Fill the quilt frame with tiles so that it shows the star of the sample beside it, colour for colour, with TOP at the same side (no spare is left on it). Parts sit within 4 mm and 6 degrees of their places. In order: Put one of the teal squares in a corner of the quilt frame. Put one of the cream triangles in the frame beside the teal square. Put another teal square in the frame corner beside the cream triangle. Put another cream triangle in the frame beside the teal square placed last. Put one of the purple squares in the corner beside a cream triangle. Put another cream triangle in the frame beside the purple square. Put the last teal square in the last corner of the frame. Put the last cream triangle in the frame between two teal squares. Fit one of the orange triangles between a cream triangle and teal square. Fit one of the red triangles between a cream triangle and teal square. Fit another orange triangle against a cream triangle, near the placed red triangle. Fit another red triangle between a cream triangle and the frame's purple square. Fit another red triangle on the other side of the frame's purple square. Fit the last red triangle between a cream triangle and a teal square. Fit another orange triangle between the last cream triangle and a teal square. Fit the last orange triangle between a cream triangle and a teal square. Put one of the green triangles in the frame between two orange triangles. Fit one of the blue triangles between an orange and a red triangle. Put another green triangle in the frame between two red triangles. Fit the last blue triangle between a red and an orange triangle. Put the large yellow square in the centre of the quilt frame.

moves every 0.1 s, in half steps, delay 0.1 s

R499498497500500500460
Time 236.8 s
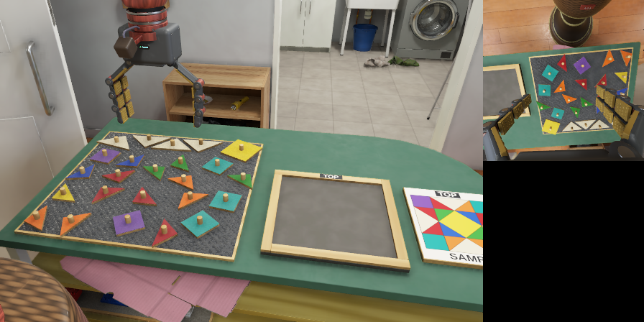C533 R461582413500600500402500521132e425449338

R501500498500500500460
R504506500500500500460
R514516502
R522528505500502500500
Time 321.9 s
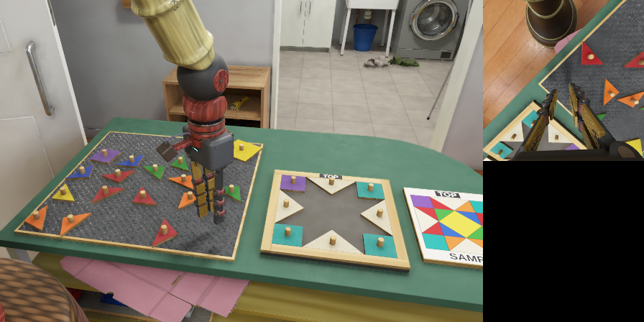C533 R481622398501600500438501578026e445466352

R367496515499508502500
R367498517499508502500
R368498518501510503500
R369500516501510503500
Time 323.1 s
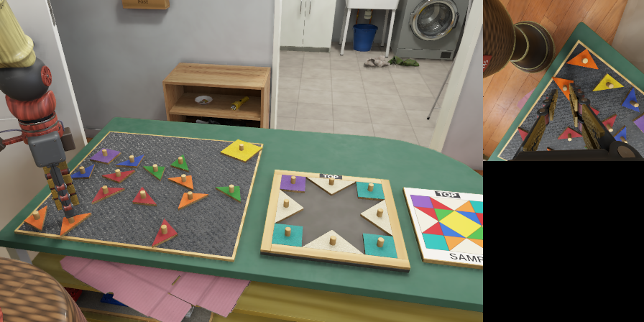C533 R406626407502600500453501588026e408465359

R500498500
hold
hold
hold
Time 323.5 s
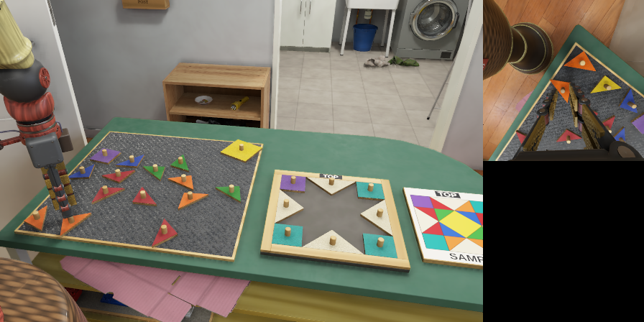C533 R405627408500600500454500589026e407465359

hold
R506498496
hold
hold
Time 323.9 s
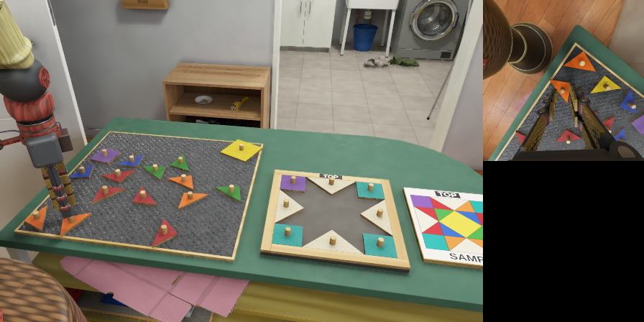C533 R406627408500600500453500589026e408465359

hold
R502512496
R502526496
R502528496
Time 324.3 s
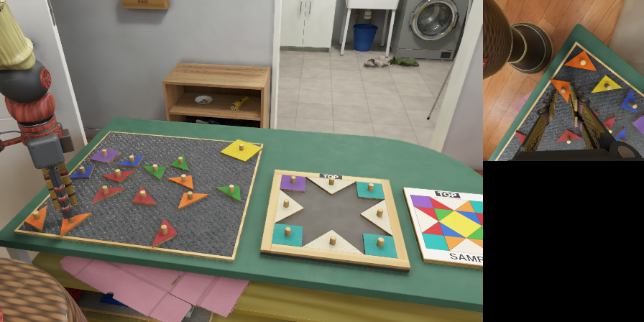C533 R406628407500600500454500589027e408466360

R502520496
R502508496500500500500
hold
hold
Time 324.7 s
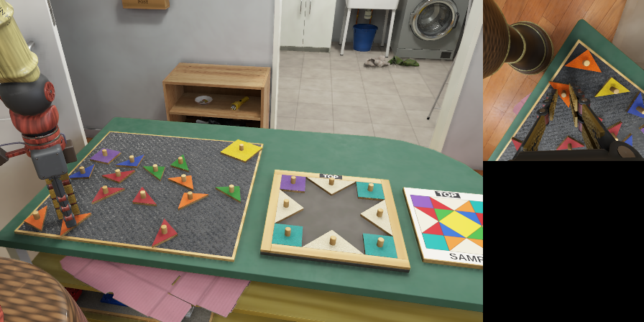C533 R406633407500600500454500589026e408469364

R501498498
R501498498500500500482
hold
hold
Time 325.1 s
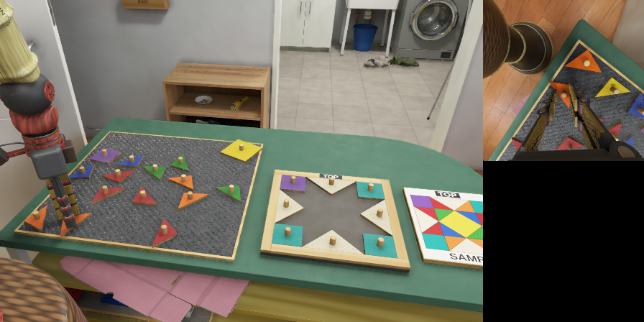C533 R406633407500600500454500589026e408469364

hold
hold
hold
hold
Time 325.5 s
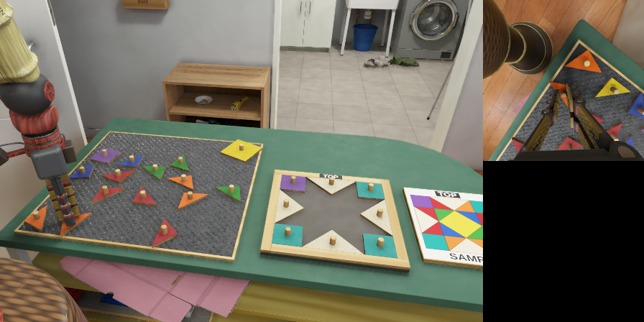C533 R406633407500600500454500589011e408469364

hold
R503494499500500500497
R503480499
R503464499
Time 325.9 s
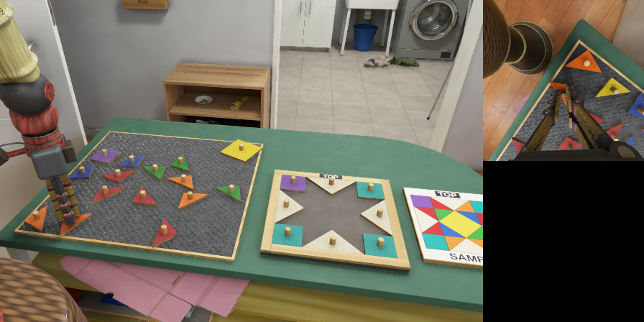C533 R406633407500600500454501589011e408469364

R514450497502498501500
R529446497502494501500
R561456496500488500500
R589470497498482499500
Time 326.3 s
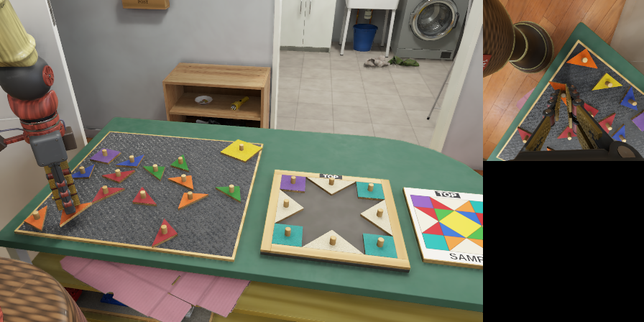C533 R409624407500600501452499588011e409463357

R611486495498478499500
R622494496500476500500
R627498493500474500500
R627498493501474498500
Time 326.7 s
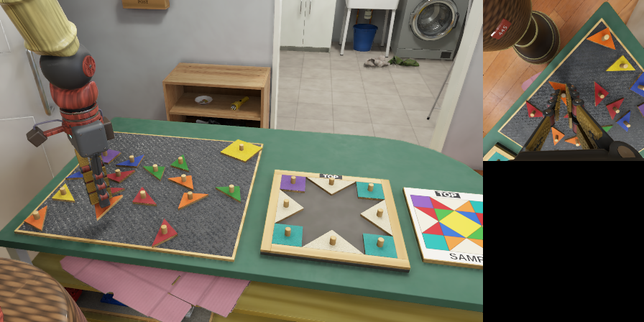C533 R430621406499600500439499579011e420462354

R628498492499474497500
R629498494499474497500
R629498494499474497500
R627500493500474496500
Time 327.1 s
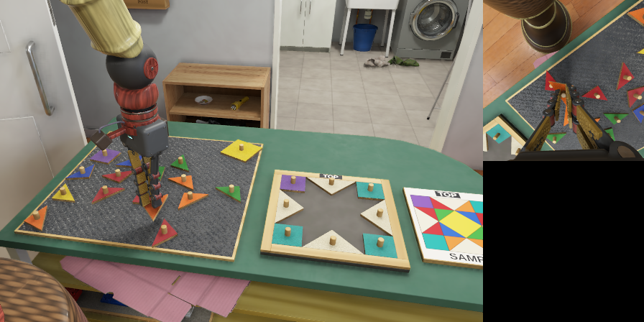C533 R457620406499600500425499567011e433464354

R627498493502474496500
R627498493501474498500
R629498494499474497500
R627500493499474497500
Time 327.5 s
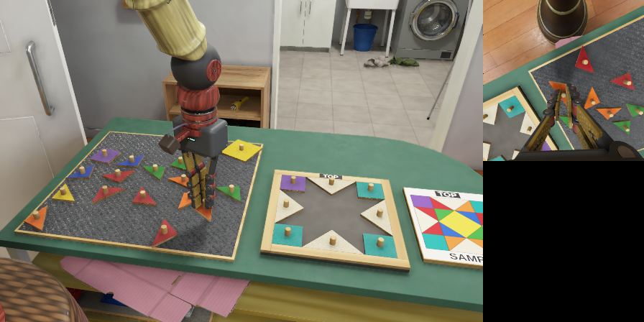C533 R483620405499600501414499551011e446467355

R626498495500474496500
R626498495500474496500
R626498495501474498500
R624498495501474498500
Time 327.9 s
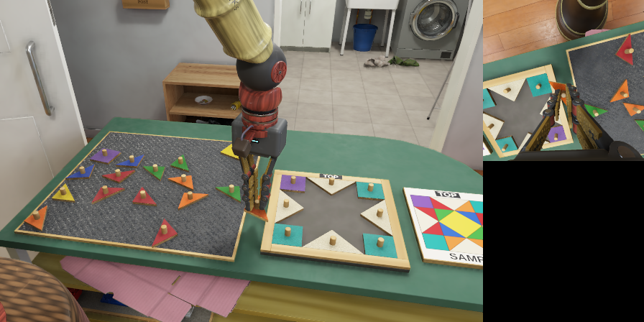C533 R510620404499600500406499534011e460474355

R626500495499474497500
R624502495499474497500
R624506495501474498500
R622510494502476496500
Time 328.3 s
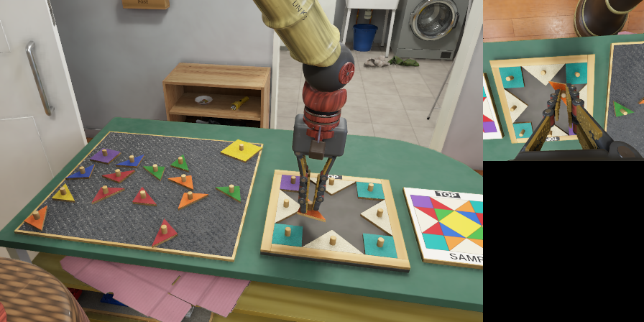C533 R537621403499600500401499516011e475483355

R613512494502476496500
R597512496499478497500
R566508498499486497500
R536504498502494496500
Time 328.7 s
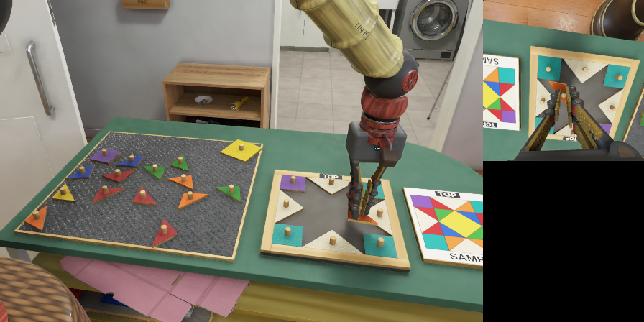C533 R561624402499600500400499499011e488496356

R510500498502498496500
hold
R496496500
hold
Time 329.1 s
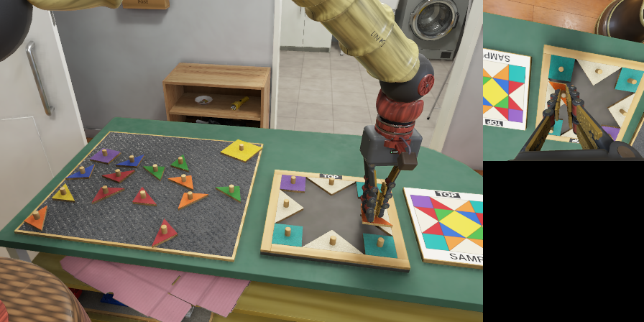C533 R566625401500600500400500496011e490498356

hold
hold
R496496498
R494496498
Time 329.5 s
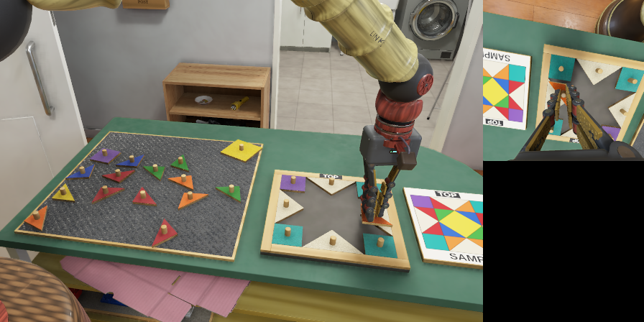C533 R566625402500600500400500496011e490499356

hold
hold
hold
R498508499500496500500
R498520499500494500500
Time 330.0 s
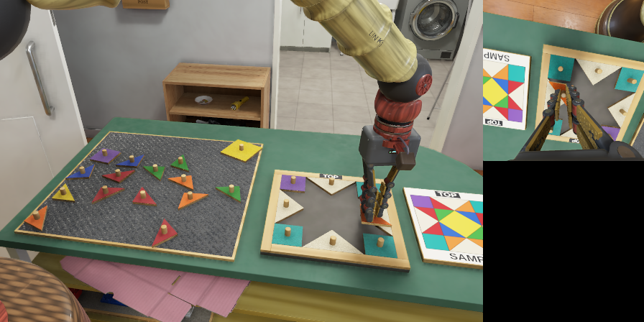C533 R566625402500600500400500496011e490499356

R498526499
R498522499
R499514497
R500506496
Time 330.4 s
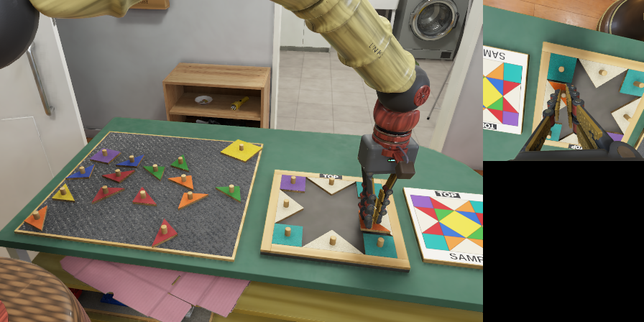C533 R566630402500600500400500493011e492502357

R502502494
R504500495
R504500495
hold
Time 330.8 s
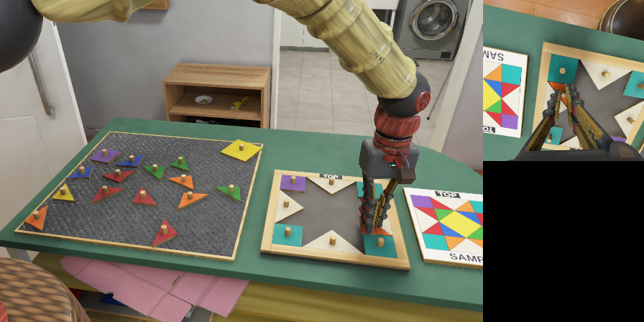C533 R567632401500600500400500493011e493503357

hold
R496496498500500500516
hold
hold
hold
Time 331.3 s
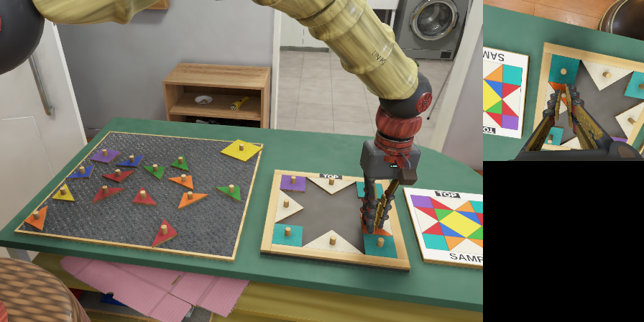C533 R567632401500600500400500493011e493503356

hold
hold
hold
R498484499
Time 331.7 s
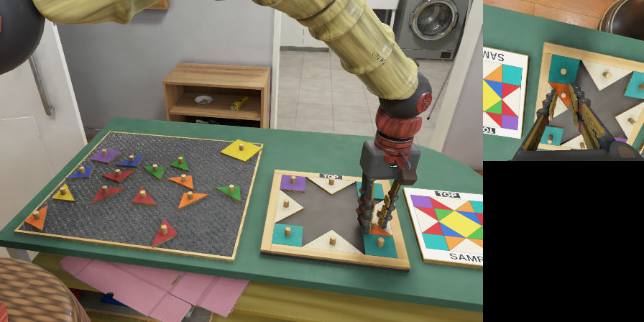C533 R567632401500600500400500493027e493503357

R496470498
R485458500
R466456503500504500500
R436462512500506500500
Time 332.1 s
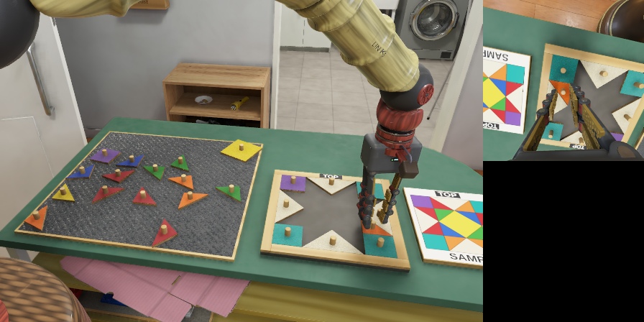C533 R566628401500600500400500493027e491500356

R410474518500508500500
R386486523500512500500
R374492524500514500500
R370496525499514502500
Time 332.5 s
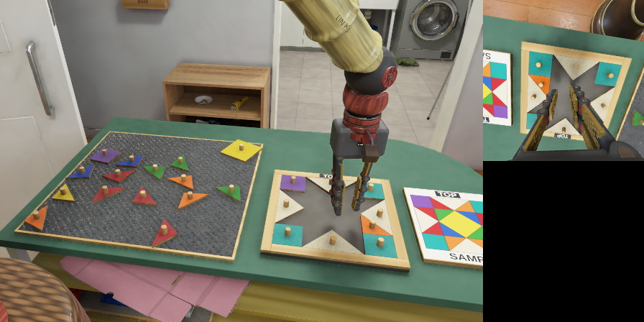C533 R549623405501600500400501500027e481489357

R370496525499512502500
R370496525499512502500
R370496525501514503500
R369496526501514503500
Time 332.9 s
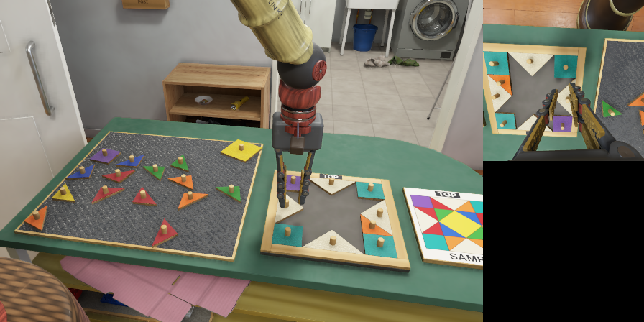C533 R522622411501600500400501509027e466480360

R369496526499514502500
R369496526499514502500
R368498524501514503500
R370496525502512501500
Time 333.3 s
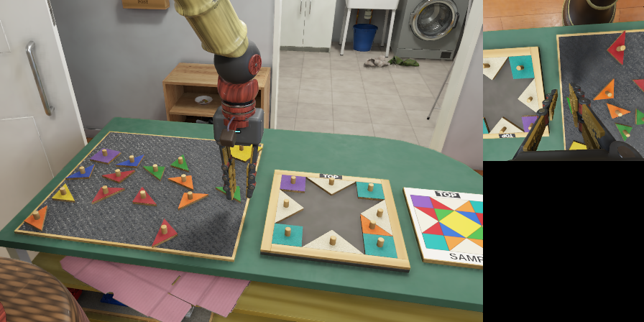C533 R495622416501600499402501520027e452474362

R369496526501512503500
R369496526501514503500
R369498526499514502500
R371498527499512502500
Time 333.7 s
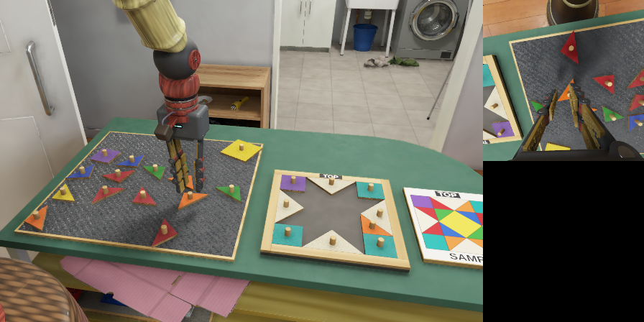C533 R467622422501600500404501529027e438470364

R369500526501512503500
R371504527501514503500
R373510526501514503500
R381514525501512503500
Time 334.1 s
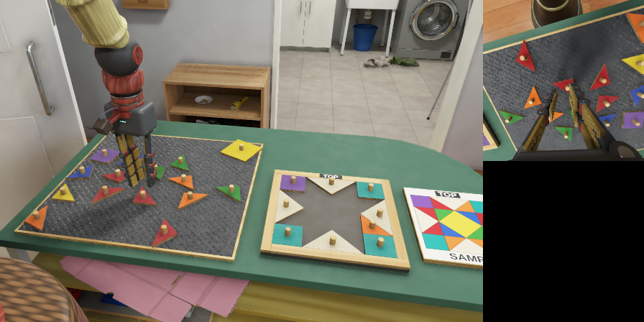C533 R440623428501600500408501538027e424470368

R397514523501510503500
R430510516501508503500
R464506508
R488500502
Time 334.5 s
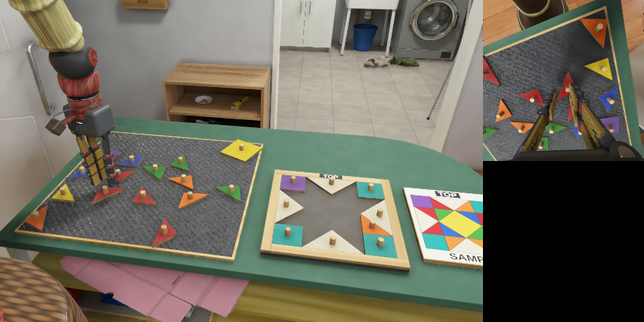C533 R418626432501600499411501545027e414472372

hold
hold
hold
hold
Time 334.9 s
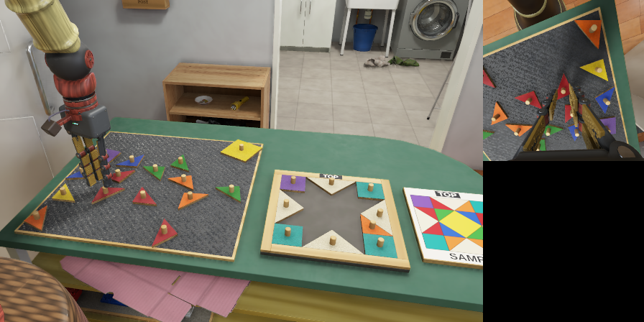C533 R416627433500600500411500546027e413472372

R503498499
R504498500
hold
hold
hold
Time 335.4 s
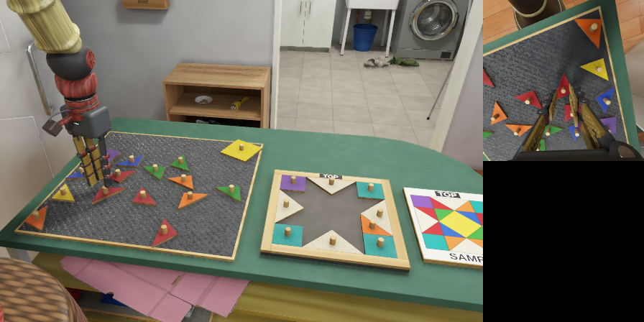C533 R417627433500600500411500546027e414472373

R501510498
R501524498
R502528496
R503522499
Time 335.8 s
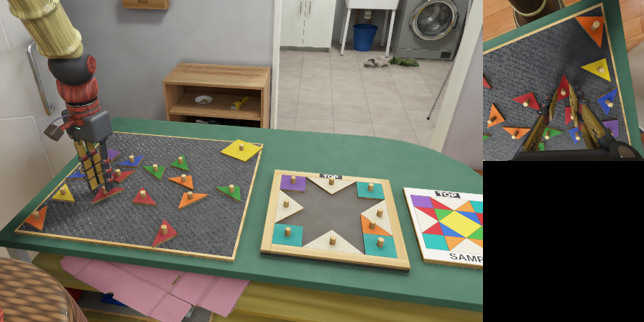C533 R417631433500600500411500546027e414474374

R503510499
hold
hold
hold
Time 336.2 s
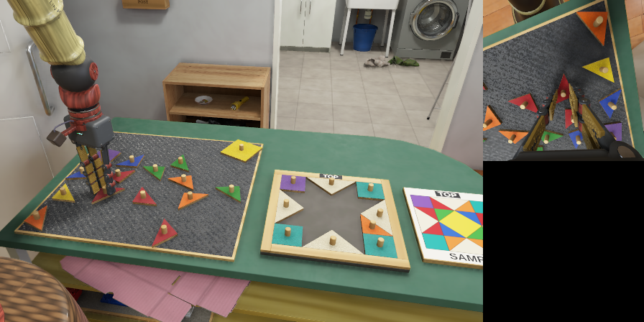C533 R417633433500600500411500546027e414476376

hold
R501498498500500500482
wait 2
R502496496
hold
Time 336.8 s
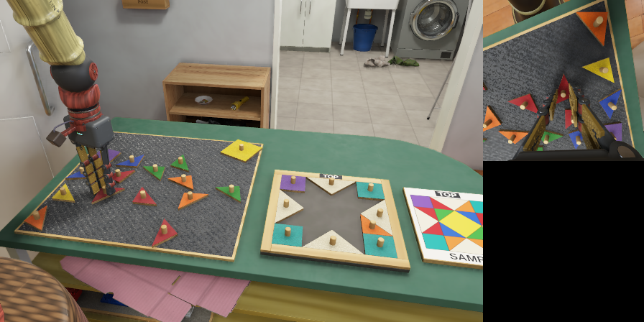C533 R417633433500600500411500546024e414476376

hold
hold
hold
R501488498500500500497
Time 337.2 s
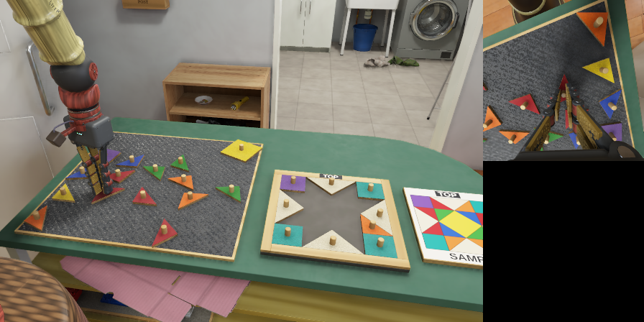C533 R417633433500600500411500546011e414476376

R501472498
R510456498
R521446496
R546450494500502500500
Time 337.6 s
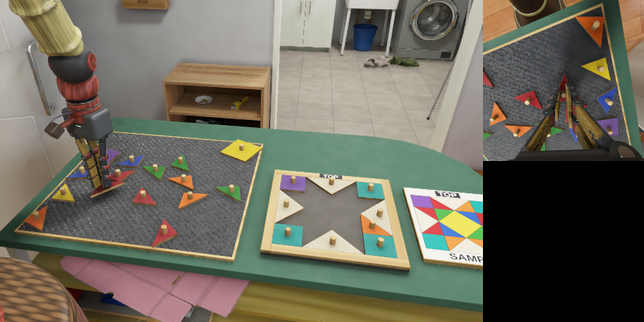C533 R418627433500600500411500545011e414473373

R577462494
R604480490499502502500
R622490489
R629496488500502500500
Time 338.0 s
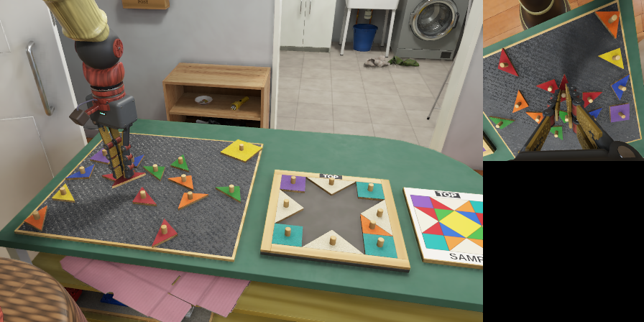C533 R435621432499600500412499547011e421469368

R632498487501502498500
R632498487
R632498487499502497500
R631496489499504497500
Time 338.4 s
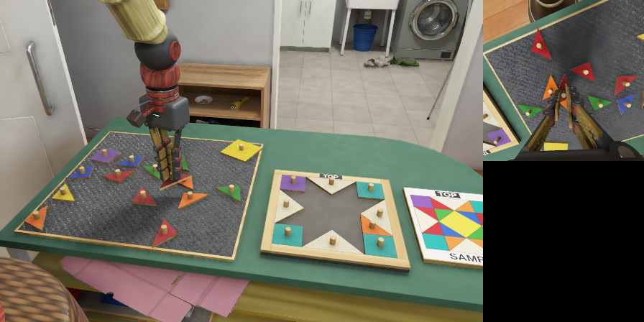C533 R463621429499600500412499548011e435471367

R631498489
R631498489
R632498487501502498500
R630498486
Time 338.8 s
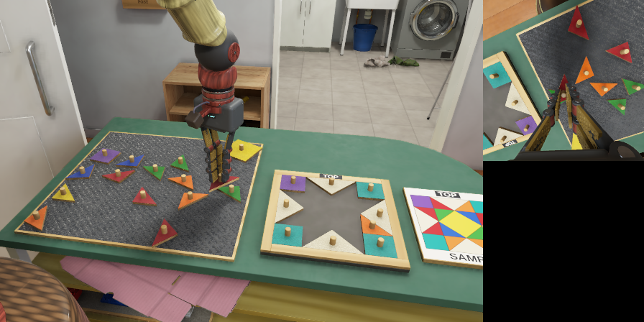C533 R490621427499600500413499549011e449475367

R631498489500502496500
R628498490500504496500
R628498490
R629498488501502498500
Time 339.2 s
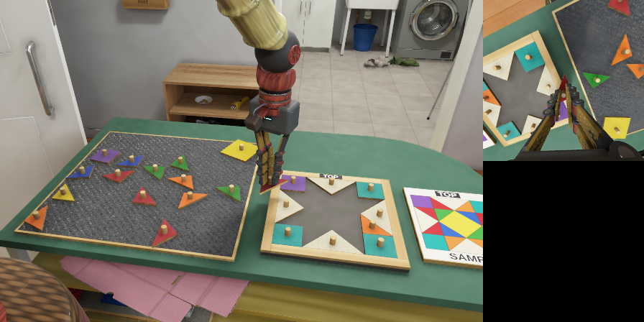C533 R518621425499600500414499551011e463482366

R629498488
R629502488499502497500
R628508490
R621512491502502496500
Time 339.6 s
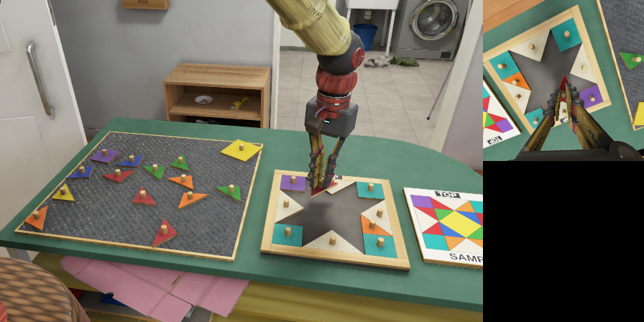C533 R546621422499600500415499552011e478493366

R611512491502502496500
R585508491
R551506493501502498500
R520502498
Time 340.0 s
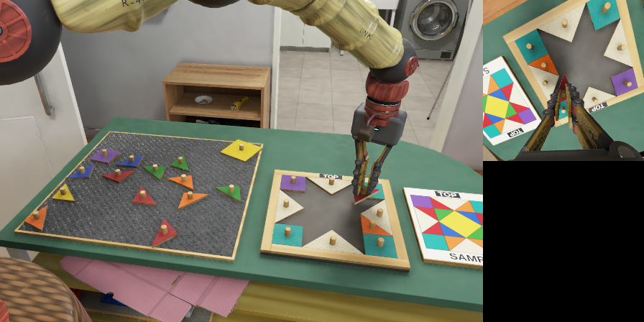C533 R568625421499600500415499553011e491507365

hold
hold
hold
hold
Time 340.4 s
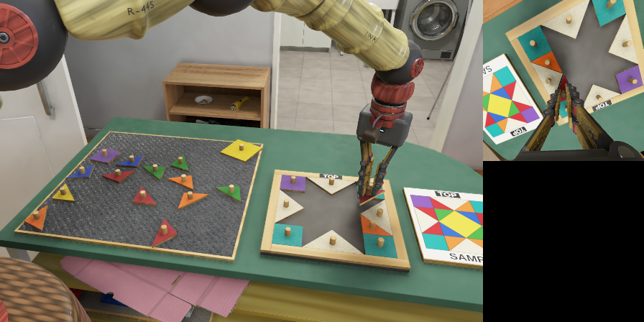C533 R569625421499600500416499554011e492509365

hold
hold
R494494499
hold
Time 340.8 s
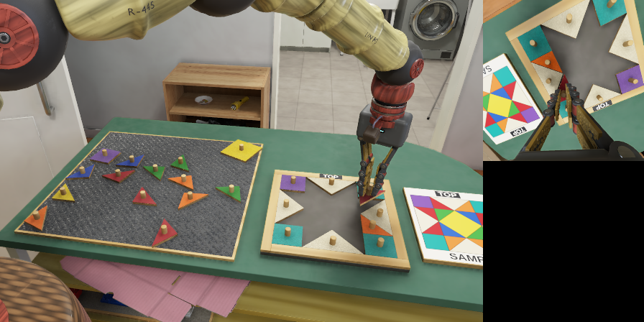C533 R569625421500600500416500554011e492509365

hold
hold
hold
R499510497500498500500
R501522498500496500500
